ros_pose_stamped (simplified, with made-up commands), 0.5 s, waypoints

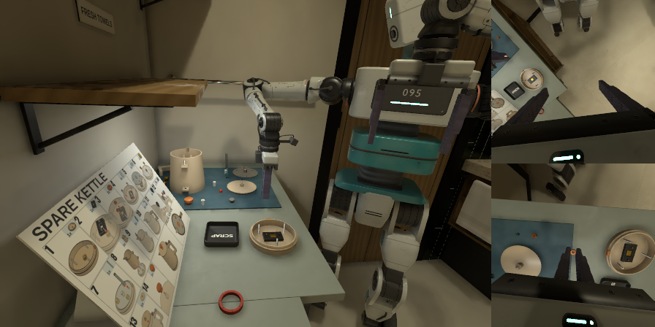R 311 -387 863, 0 1 -100, 90 44 0, 13. L 439 -37 1138, 0 0 -100, 0 100 0, 128. Base. Camera 1043 -163 1261, -86 -36 -35, -40 91 5
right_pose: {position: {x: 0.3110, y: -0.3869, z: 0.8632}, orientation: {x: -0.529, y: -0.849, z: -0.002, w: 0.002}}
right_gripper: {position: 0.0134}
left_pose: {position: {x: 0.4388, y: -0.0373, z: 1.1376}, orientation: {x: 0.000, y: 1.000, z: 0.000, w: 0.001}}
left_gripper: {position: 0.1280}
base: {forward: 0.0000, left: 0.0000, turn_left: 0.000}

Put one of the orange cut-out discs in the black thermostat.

right_pose: {position: {x: 0.4368, y: -0.3381, z: 0.8639}, orientation: {x: -0.508, y: -0.861, z: 0.001, w: -0.001}}
right_gripper: {position: 0.0002}
left_pose: {position: {x: 0.4389, y: -0.0372, z: 1.1374}, orientation: {x: 0.000, y: 1.000, z: 0.000, w: 0.000}}
